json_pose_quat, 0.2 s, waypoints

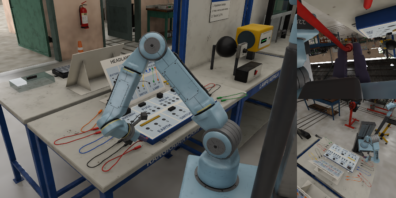R 372 -63 44, -50 -59 -63, 77 -64 -2, 10. Base. Camera 112 801 666, 24 -87 -43, -96 -27 0
{"arm": {"position": [0.372, -0.063, 0.044], "rotation": [0.175, 0.817, 0.386, -0.391], "gripper": 0.010}, "base": [0.000, 0.000, 0.000]}

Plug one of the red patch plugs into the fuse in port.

{"arm": {"position": [0.370, -0.076, 0.102], "rotation": [0.134, 0.857, 0.352, -0.351], "gripper": 0.000}}
